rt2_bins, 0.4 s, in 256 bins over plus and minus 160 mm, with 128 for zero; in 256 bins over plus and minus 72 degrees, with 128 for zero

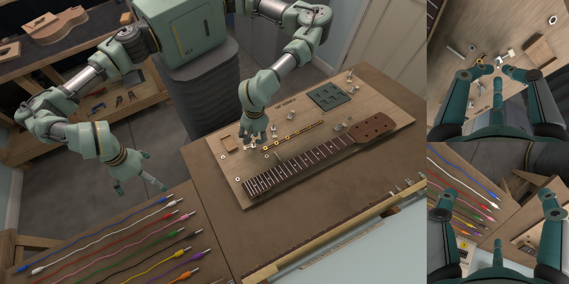R 419 -423 167, 1 0 -100, 0 100 0, 142, tips 0 -82 147, 71 41 147, -71 41 147. L 474 -20 82, 0 0 -100, -40 -91 0, 18, tips 0 17 146, 15 -8 146, -15 -8 146. Base. Camera 795 -282 739, -51 17 -84, 53 83 -16

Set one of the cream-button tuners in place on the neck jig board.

0 128 128 128 128 128 128 0 128 128 128 128 128 128 128 128 128 130 126 114 128 128 121 223 128 128 128 128 128 128 128 128 128 128 128 128
